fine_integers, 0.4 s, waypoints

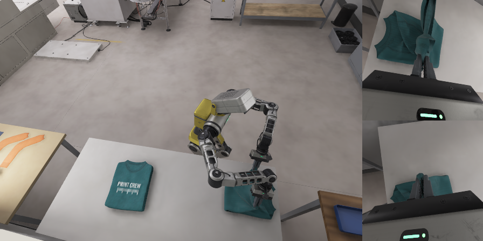R 483 -417 208, 7 -59 -80, -93 -34 16, 7. L 405 -207 208, 8 -60 -80, -93 -34 16, 7. Base. Camera 291 -806 1391, -35 48 -81, 85 52 -6
48308,-41715,20781,21698,-14363,5586,681,40487,-20671,20754,21624,-14319,5714,702,0,0,0

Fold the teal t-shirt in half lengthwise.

53424,-40174,15497,21732,-14031,4077,705,45660,-18800,15470,21742,-14011,4122,713,-6,3,0
